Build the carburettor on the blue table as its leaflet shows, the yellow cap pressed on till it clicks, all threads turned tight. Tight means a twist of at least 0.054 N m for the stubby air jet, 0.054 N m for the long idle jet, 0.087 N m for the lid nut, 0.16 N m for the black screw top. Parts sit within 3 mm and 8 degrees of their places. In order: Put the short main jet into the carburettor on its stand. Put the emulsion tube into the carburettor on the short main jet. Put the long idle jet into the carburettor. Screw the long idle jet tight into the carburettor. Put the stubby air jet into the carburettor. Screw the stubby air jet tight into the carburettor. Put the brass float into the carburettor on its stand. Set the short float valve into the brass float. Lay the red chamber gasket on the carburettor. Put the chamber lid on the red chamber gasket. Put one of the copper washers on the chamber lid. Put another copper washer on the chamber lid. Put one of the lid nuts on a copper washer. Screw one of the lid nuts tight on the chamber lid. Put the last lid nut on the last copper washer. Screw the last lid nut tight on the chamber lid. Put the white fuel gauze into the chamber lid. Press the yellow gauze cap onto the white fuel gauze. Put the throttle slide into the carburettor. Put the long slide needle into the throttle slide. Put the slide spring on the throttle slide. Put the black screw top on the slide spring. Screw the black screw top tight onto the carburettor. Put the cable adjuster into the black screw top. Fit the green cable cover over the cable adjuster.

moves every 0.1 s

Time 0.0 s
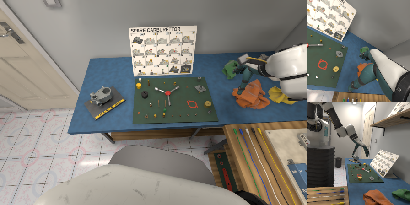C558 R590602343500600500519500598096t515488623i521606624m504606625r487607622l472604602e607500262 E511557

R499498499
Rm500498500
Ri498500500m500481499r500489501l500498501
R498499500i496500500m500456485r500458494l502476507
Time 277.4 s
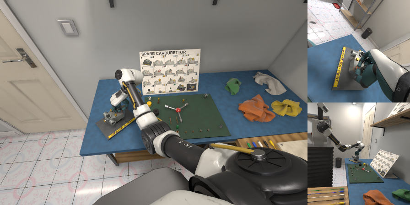C550 R456646361499600499410499456001t518534606i519556608m507545564r490542558l478541552e505607303 E474549

hold
R500499499
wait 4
R499500499
R499502499
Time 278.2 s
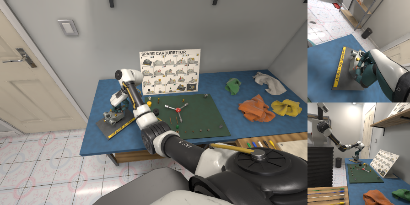C550 R456647361499600499410499456001t518534606i519556608m507545564r490542558l478541552e505607303 E474549

hold
Rt500502499i500496498
Rt500501500i500499500
Rt500499500i500501500
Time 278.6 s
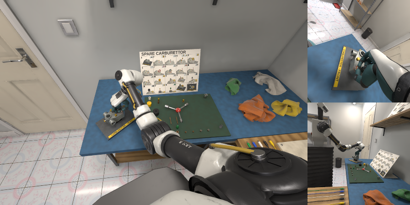C550 R456647361499600499410499456001t518534607i519556608m507545564r490542558l478541552e505607303 E474549

Rt500496500i500504500
Rt500496501
Rt500499500i499505500m500499504r500500502l500499501
Rm500499507r500500504l500500503
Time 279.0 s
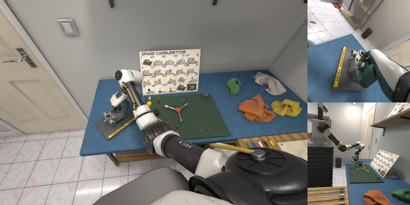C550 R456647361499600499410499456006t518531607i519561608m507544566r490542558l478541552e505607303 E474549

Rt500502499m500499507r500499503l501498505
Rm500500506l500499503
Rr500500502
Rr500500502l500500502
hold
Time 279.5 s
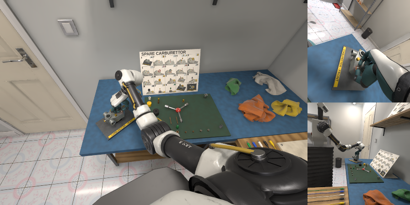C550 R456647361499600499410499456005t518532606i518562608m507544574r490541562l478540556e505607303 E474549

R500496498r500500502
R500492498r500500502l501500502
R501487499
R502482500500501500500r500500502
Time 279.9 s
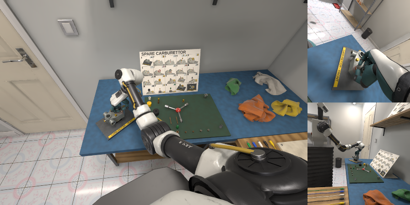C550 R456645361499600499410499456005t518532606i518562608m507544574r490541565l479540559e505607303 E474549

R513480502501504500500r500499501
R531482505500510499500
R545488508500514499500
R551493510500516499500
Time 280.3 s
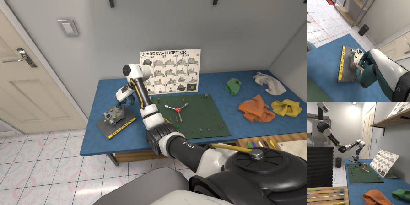C550 R467638364500600500406500467005t518532606i518562608m507544574r490540566l479540559e513611303 E474549

R543497508500513500500
R531499505500510500500
R517499502
R506499500500502499500
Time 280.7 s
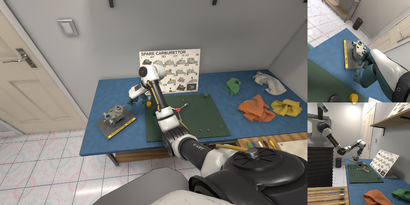C550 R480638366500600500402500481005t518532606i518562608m507544574r490540566l479540559e525615303 E474549

hold
hold
R500498499500500500500
R500498499
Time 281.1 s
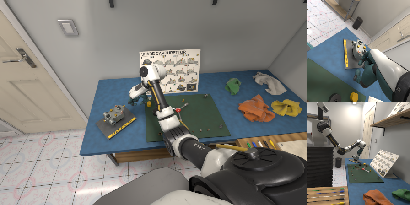C550 R481638366500600500402500482005t518532606i518562608m507544574r490540566l479540559e526615303 E474549

B500501499
B500506491
B499517475
B499530458
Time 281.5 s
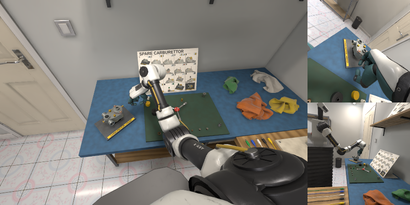C550 R480638366500600500402500482005t518532606i518562608m507544574r490540566l479540559e524615302 E474549

B499540445
B500546437
B500549433
B500547434
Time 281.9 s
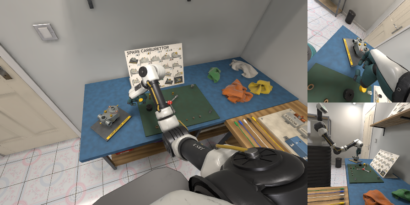C549 R480638366500600500402500482005t518532606i518562608m507544574r490540566l479540559e525615304 E474549

B500541441
B500532455
B500521471
hold
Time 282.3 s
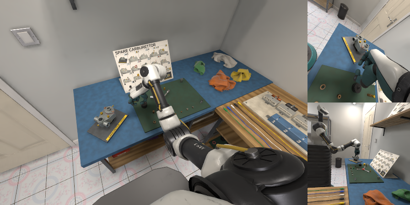C549 R482638367500600500402500482005t518532606i518562608m507544574r490540566l479540559e527615304 E474549

hold
hold
hold
hold
